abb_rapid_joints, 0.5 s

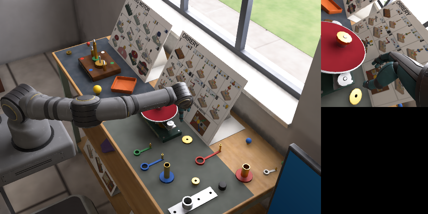R joints 60 77 73 62 -42 55 -49, 600 -170 99, 0 0 -100, 80 60 0, 51, tips 12 8 104, 20 71 105, 6 71 105. Torso joints 527. Base. Camera -1 -1002 1043, 38 64 -66, 86 -51 0
MoveAbsJ [60.1,76.6,73.0,62.2,-42.4,54.6,-49.2], vmax, fine, tool0;
g_MoveTo 50.8;
Set_thumb [12.4,7.8,104.4];
Set_index [20.1,71.0,105.3];
Set_middle [5.8,71.4,105.3];
Set_torso [527.3];
Set_base [0.0,0.0,0.0];

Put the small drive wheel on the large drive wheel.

MoveAbsJ [61.3,84.4,70.7,55.0,-42.0,54.8,-59.4], vmax, fine, tool0;
Set_thumb [12.5,7.5,104.4];
Set_index [20.1,71.2,105.3];
Set_middle [5.8,71.6,105.3];
Set_base [0.0,0.2,0.0];
